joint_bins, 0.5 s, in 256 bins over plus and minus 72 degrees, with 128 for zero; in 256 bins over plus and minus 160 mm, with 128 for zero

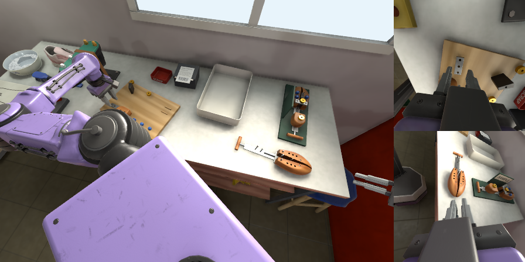R joints 85 41 65 53 136 91 3, 584 -223 135, -14 81 -56, 70 48 53, 14. L joints 102 133 66 89 -72 -89 97, 124 711 68, 0 0 -100, 93 37 0, 35. Torso joints 821. Base. Head 48 61. Camera 93 49 699, 32 36 -88, 75 -66 0

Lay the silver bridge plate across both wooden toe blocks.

128 128 128 128 128 128 128 38 132 127 121 124 124 134 126 96 127 128 128 128 128 128
